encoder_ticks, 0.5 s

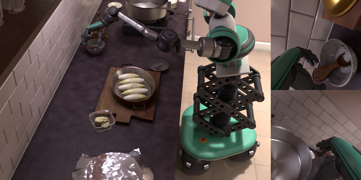R joints 127 56 -51 119 -108 113 -121, 458 -220 286, 35 -6 -94, 92 -16 35, 96, tips 15 -12 123, 21 106 124, 4 106 125, -13 107 122, -28 104 102. L joints 113 17 -79 43 47 -75 4, 788 240 78, 8 56 -83, -98 19 2, 54, tips 15 -12 125, 23 -81 125, 6 -81 125, -10 -40 66, -21 -39 60. Torso joints 135. Camera 314 1981 1176, 10 -78 -62, -99 -15 3
3498,2683,1469,3407,817,3332,668,96,15,-12,123,21,106,124,4,106,125,-13,107,122,-28,104,102,3338,2238,1155,2536,2585,1197,2089,54,15,-12,125,23,-81,125,6,-81,125,-10,-40,66,-21,-39,60,135

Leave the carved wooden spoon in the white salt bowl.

3498,2683,1469,3407,817,3332,668,96,15,-12,123,21,106,124,4,106,125,-13,107,122,-28,104,102,3334,2244,1155,2540,2584,1200,2090,54,15,-12,125,23,-81,126,6,-81,125,-10,-40,66,-22,-39,60,135
